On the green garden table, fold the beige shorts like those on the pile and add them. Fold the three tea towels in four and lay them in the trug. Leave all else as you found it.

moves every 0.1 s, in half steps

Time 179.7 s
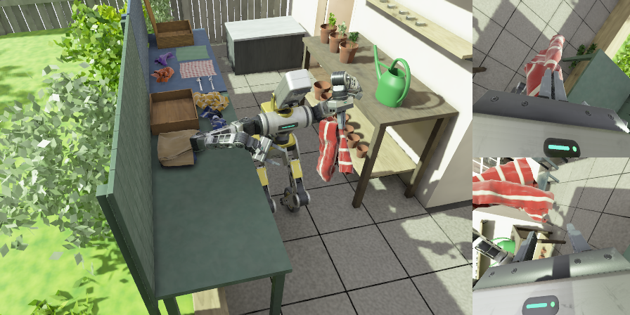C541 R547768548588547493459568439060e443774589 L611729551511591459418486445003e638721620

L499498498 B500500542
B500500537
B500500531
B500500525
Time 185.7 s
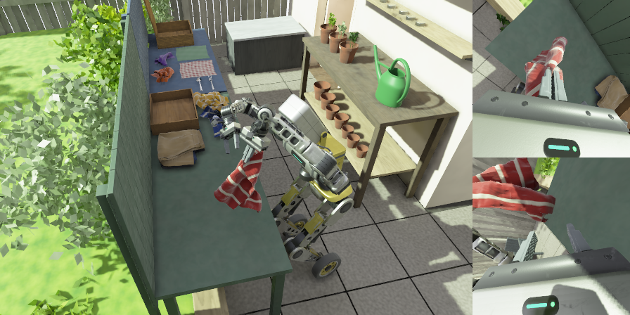C541 R486768565507547412433568531060e506774672 L498729502462591482433486573003e574721487

L501500497 B500500458
R499500498 B500500464
B500500470
B500500477
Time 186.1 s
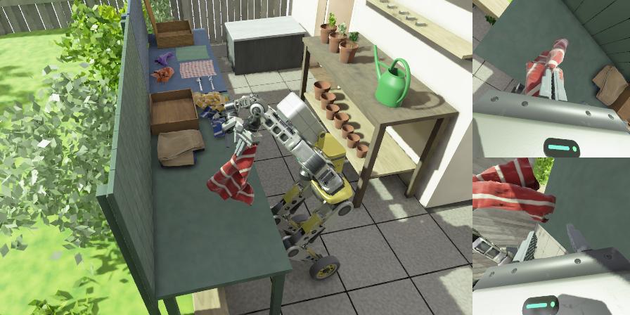C541 R486768576498547412437568538060e518774681 L492729512460591486441486579003e564721489

B500500483
R501500497 L502498499 B500500489
hold
hold
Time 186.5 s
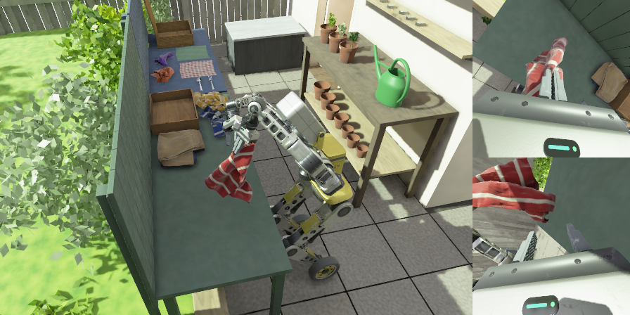C541 R486768579496547412438568539060e522774683 L490728515460591487443486581003e561721490

hold
hold
hold
hold
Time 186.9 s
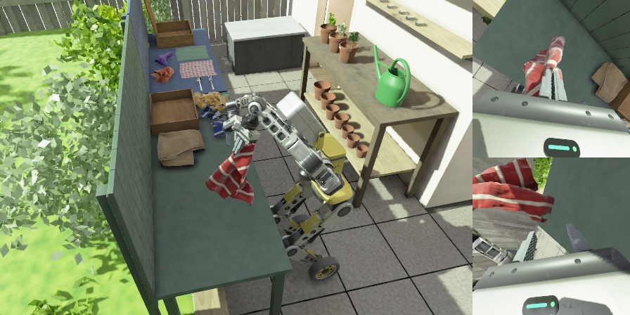C541 R486768579496547412438568539060e521774683 L490728515460591487443486581003e561721490

hold
hold
hold
hold
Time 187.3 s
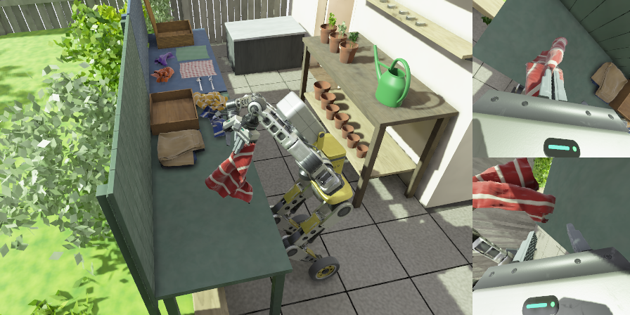C541 R486768579496547412438568539060e521774683 L490728515460591487443486581003e561721490

hold
hold
hold
hold
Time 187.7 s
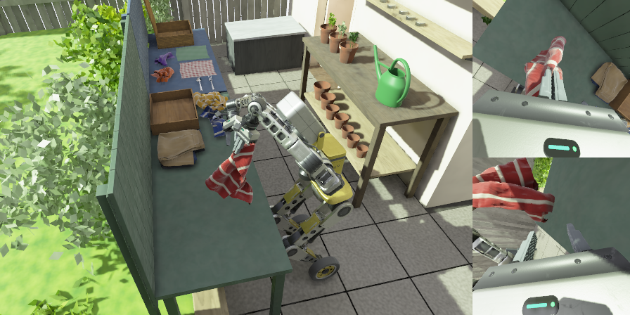C541 R486768579496547412438568539060e521774683 L490728515460591487443486581003e561721490

hold
hold
R500502500499504494500 L498498501503498501500
R500504500497508486500 L496498500504494503500
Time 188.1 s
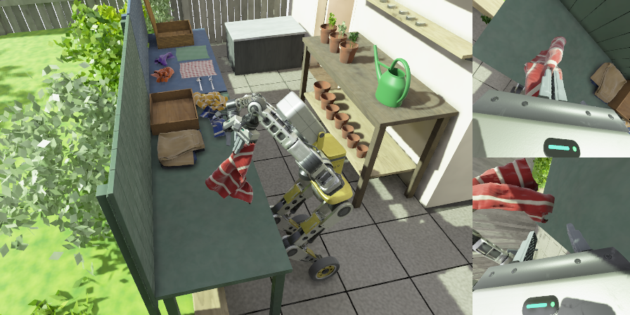C541 R486769579495547412441570540060e522774683 L490728515460591488442485580003e561721490

R501508497496512479500 L493496499506492504500
R500510496495516473500 L492494497506490504500
R499510494494518471500 L492494497506488504500
R501508493494518471500 L492494497509488504500
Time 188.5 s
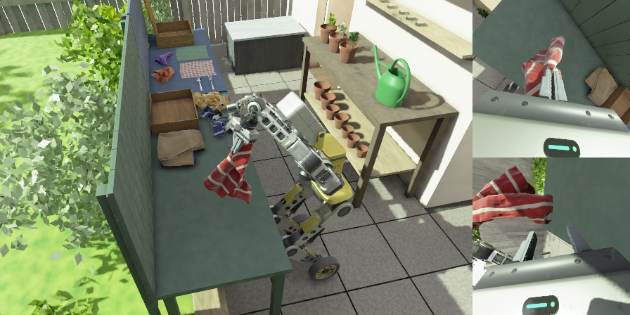C541 R486771578494544411461581543060e523775684 L488727515458590489436479574003e561721491

R501508493496518471500 L494494496509488504500
R499510494496518471500 L494494496509488504500
R499510494494518471500 L492494497507488505500
R499510494493518470500 L492494497507488505500
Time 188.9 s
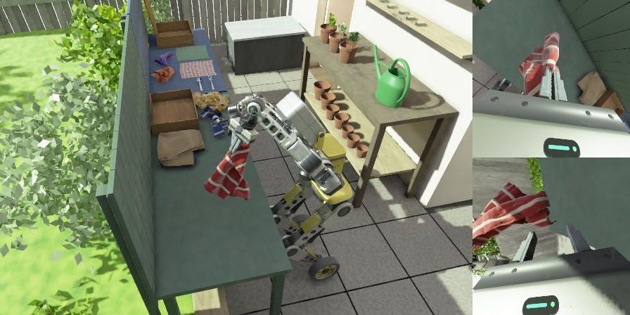C541 R486773576491543410486589544060e523775684 L487726514456589491431473566003e561721491

R498510492493518470500 L492494497509488504500
R498510492494518471500 L492496497509488504500
R499510494494518471500 L492496497509488504500
R499510494496518471500 L494496496507488505500
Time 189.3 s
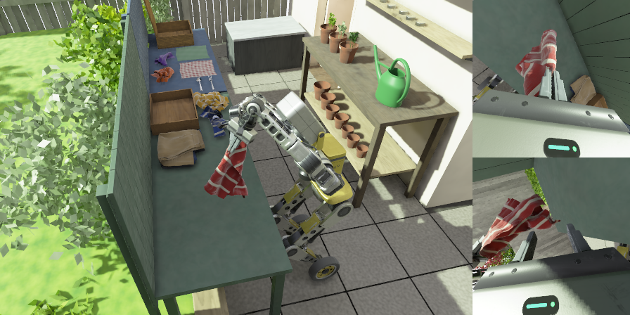C541 R485775575488541410512591540060e524776685 L485725513454588493426466558003e560721491

R498508492496518471500 L493496499506488504500
R498508492494518471500 L492494497508488503500
R498510492493518470500 L492494497509488504500
R498510492495518469500 L493496499509488504500
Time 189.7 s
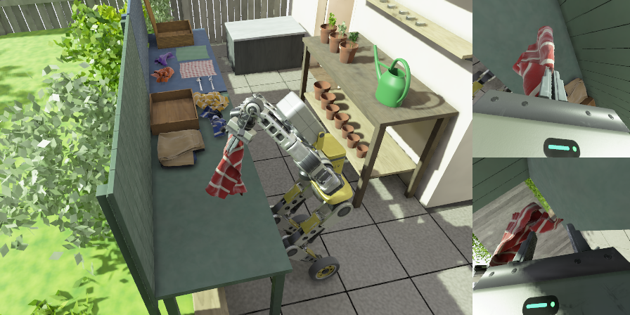C541 R485777573485541410537587533060e523776685 L483724513452587493422461549003e560721491

R498510492494518471500 L493496499507488505500
R498510492494518471500 L493496499507488505500
R498510492493518470500 L495496498508490503500
R499508489492516471500 L494496496508490503500
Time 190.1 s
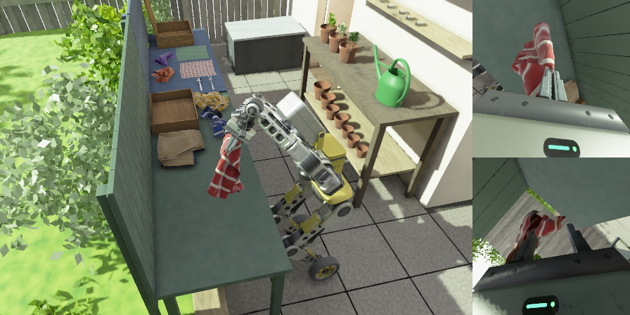C541 R485779571482540410559577523060e523776684 L482723512450587495419456540003e560721491

R499508489490514471500 L493498499508492503500
R497508490489514470500 L493498499508492503500
R497508490489516470500e499496498 L493496499508492503500
R496508488490516471500e500490500 L493496499508492503500
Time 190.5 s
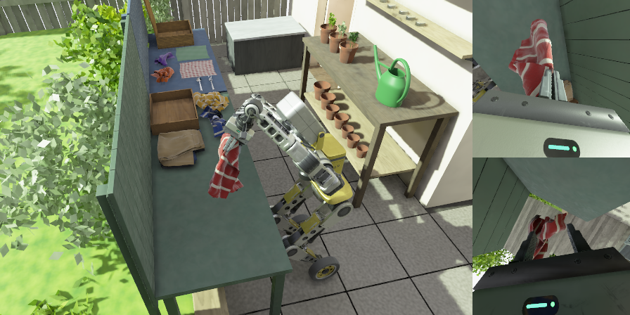C541 R484781569480537409577563509060e522775684 L480722512449586496418452532003e559722492

R496506488490514471500e496496497 L493496499508490503500e501496506
R496508488489514470500 L493498499507490501500
R495508489489516470500 L495496498507492501500
R495508489489516470500 L494498496508492503500
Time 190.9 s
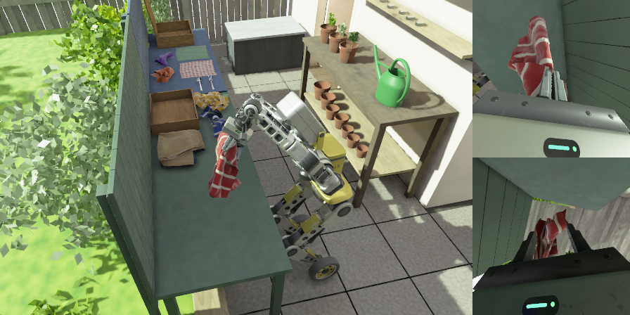C541 R483782566478534409589545495060e521775683 L479722512448586498417450523003e559721493

R495508487490514471500 L492498497508492503500
R495508487490514471500 L493498499508492503500
R494508488489516470500 L494496501508492503500
R494506488489516470500 L495496498508490503500
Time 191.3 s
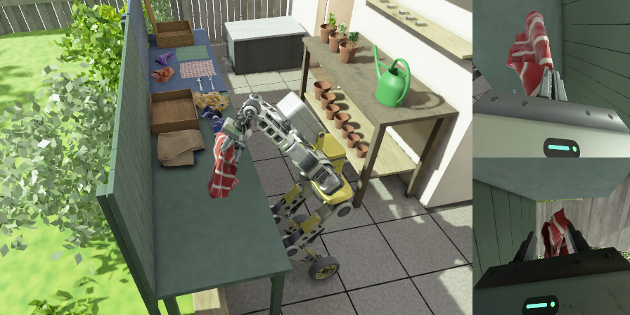C541 R482784563475532409596523482060e519774682 L477721512447585500416447515003e558722493

R494508488489514470500 L495498498508490503500
R494508488490514471500 L495498498507492501500
R495506489493512477500 L495498498505494502500
R496504493494508483500 L496498500504496503500
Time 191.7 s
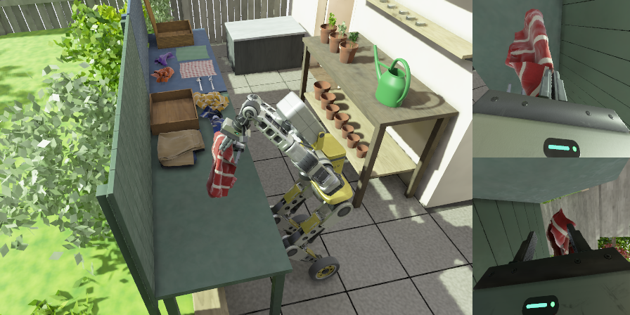C541 R481786561473531409596503472060e517774680 L476721511446584501416446508003e558722493

R498502496497506490500
hold
R500500500500500500500
hold
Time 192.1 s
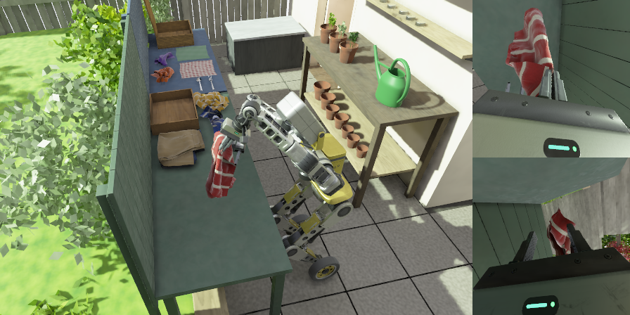C541 R480786561472531409596500471060e517774680 L476721511445584501417445507003e558722493

hold
hold
hold
hold
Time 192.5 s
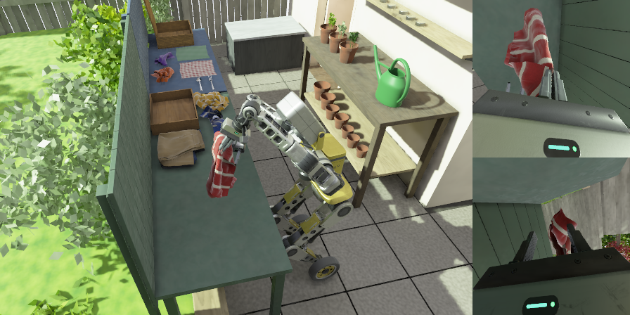C541 R480786561472531409596500471060e517774680 L476721511445584501417445507003e558722493

hold
hold
hold
hold
hold
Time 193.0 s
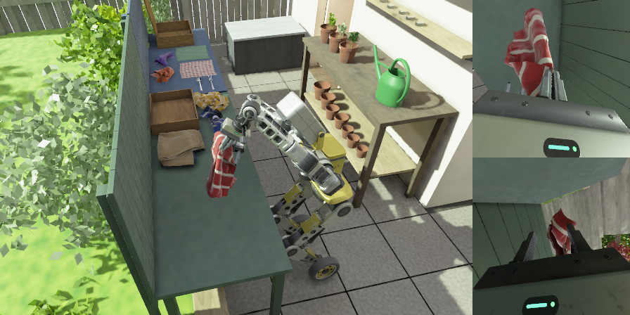C541 R480786561472531409596500471060e517774680 L476721511445584501417445507003e558722493

hold
hold
hold
hold
hold
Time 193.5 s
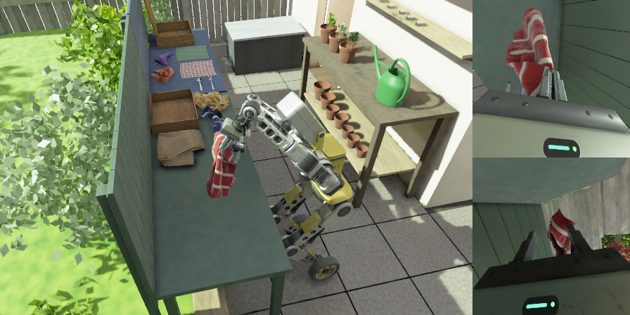C541 R480786561472531409596500471060e517774680 L476721511445584501417445507003e558722493

R491502496500496500490
R481502489498492501500
R469504484497490499500e479498481 L500500500502498499500
R460504483496488500500
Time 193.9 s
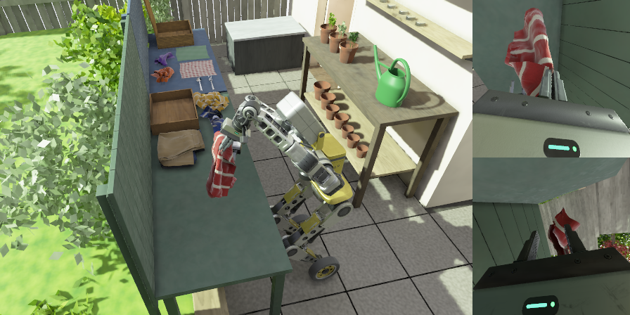C541 R476787558478530407597499477050e514774677 L476721511445584501416446506003e558722493

R457502482496486502500 L500500500500500500500
R459504481496484502500
R467502483496486502500
R477502490496492502500
